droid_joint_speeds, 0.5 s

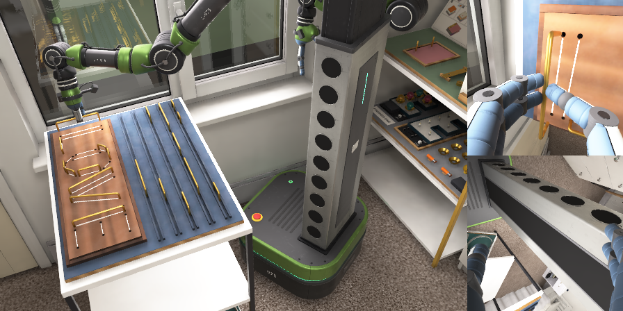R joints 0 -51 143 -160 92 3, 67 -145 910, -65 27 -71, -76 -20 62, 126, tips 0 -75 146, 12 74 147, -12 74 147. L joints 33 36 59 -19 -103 -66, 588 541 875, 30 -17 -94, -81 48 -34, 1, tips 0 9 145, 12 -9 146, -12 -9 146. Torso joints 661. Base. Camera -614 1145 1754, 49 -56 -67, -78 -62 -5

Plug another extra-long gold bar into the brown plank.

[0.00, 0.00, 0.00, 0.00, 0.00, 0.00, 0.00, 0.000, 0.000, 0.000, 0.000, 0.000, 0.000, 0.000, 0.000, 0.000, 0.01, 0.00, -0.12, 0.02, 0.13, 0.02, 1.00, 0.000, 0.000, 0.000, 0.000, 0.000, 0.000, 0.000, 0.000, 0.000, 0.000, 0.000, 0.000, 0.000]
